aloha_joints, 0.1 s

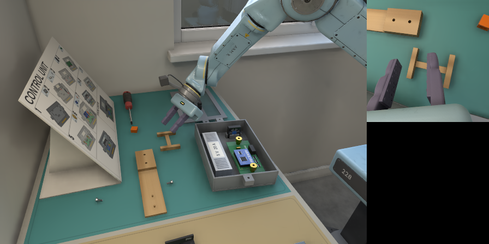R joints 27 51 -19 95 78 62 33, 627 -302 73, 72 26 -64, 33 -94 -1, 37. Torso joints 515. Base. Camera 739 308 495, -21 -80 -57, -97 25 1
[0.473, 0.898, -0.328, 1.657, 1.358, 1.080, 0.570, 0.52, 0.515, 0.000, 0.000, 0.000]

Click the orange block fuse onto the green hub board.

[0.439, 0.940, -0.358, 1.607, 1.614, 0.958, 0.645, 0.52, 0.515, 0.000, 0.000, 0.000]
